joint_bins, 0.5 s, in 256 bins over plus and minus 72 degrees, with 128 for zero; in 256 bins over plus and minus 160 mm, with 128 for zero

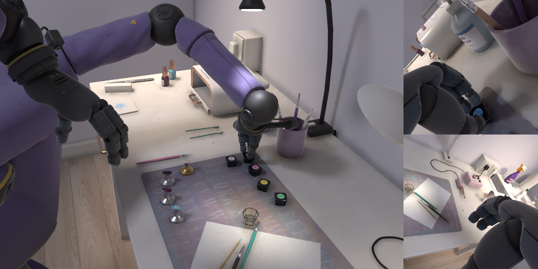R joints 143 1 -84 102 -89 96 -79, 441 73 268, 0 0 -100, 100 0 0, 83, tips 17 -11 104, 26 92 107, 7 92 107. L joints -47 134 39 81 95 -95 149, 559 490 33, -1 0 -100, 57 -82 0, 13, tips 17 -27 105, 26 -55 106, 7 -55 106. Torso joints 152. Camera 785 -278 576, -36 77 -53, 91 42 1

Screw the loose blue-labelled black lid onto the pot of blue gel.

128 128 128 128 128 128 128 255 128 128 128 128 128 128 128 128 128 128 128 128 128 128 128 128 0 129 122 126 128 133 127 128 131 127 128
